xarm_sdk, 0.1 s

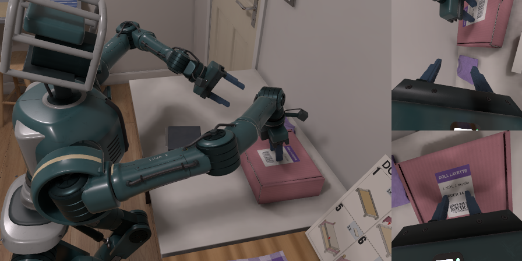R 613 -13 88, 24 -1 -97, -2 -100 0, 39. L 518 166 196, 83 -26 -50, -48 13 -86, 71. Base. Camera 162 -793 830, 19 77 -61, 98 -21 3
right.set_servo_cartesian([613.3, -13.2, 87.8, 179.8, -14.0, -1.1])
right.set_gripper_position(301)
left.set_servo_cartesian([518.1, 165.7, 195.7, -120.1, -0.9, -106.9])
left.set_gripper_position(546)
base.move(0.0, 0.0, 0.0)

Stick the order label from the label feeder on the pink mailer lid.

right.set_servo_cartesian([611.8, -13.0, 89.9, 179.4, -13.8, -0.9])
right.set_gripper_position(302)
left.set_servo_cartesian([518.8, 165.8, 195.4, -120.2, -0.9, -106.9])
base.move(-0.1, 0.0, 0.0)
